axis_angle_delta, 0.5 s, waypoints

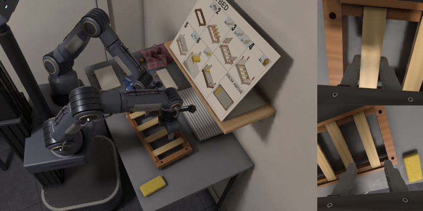R 500 -241 952, 0 1 -100, 9 -100 -1, 44. L 433 -18 815, 1 1 -100, 31 -95 0, 29. Base. Camera 320 -866 2019, 12 58 -81, 98 -20 1

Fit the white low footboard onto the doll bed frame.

right position: 0.0 0.0 0.0
left position: 0.0 0.0 0.7; rotation: -0.47 0.88 -0.01 0.7; gripper: 4.4
base: 0.0 0.0 0.0
